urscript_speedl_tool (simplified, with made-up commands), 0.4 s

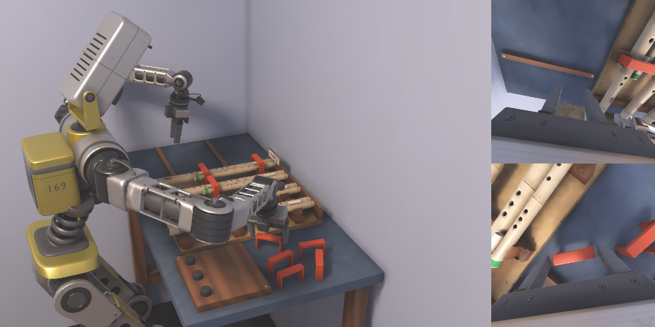R 66 939 1380, 10 94 33, 96 0 -29, 87. L -251 841 1854, -16 98 -6, 37 0 -93, 40. Base. Camera 988, 0 45 89, 100 0 0

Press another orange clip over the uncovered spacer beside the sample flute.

right: speedl(in_tool([-0.005, 0.001, 0.014, 0.00, 0.00, 0.00]), a=5)
right: rq_move(53)
left: speedl(in_tool([0.000, 0.000, 0.000, 0.00, 0.00, 0.00]), a=5)
left: rq_move(162)
set_base([0.000, 0.000, 0.000])
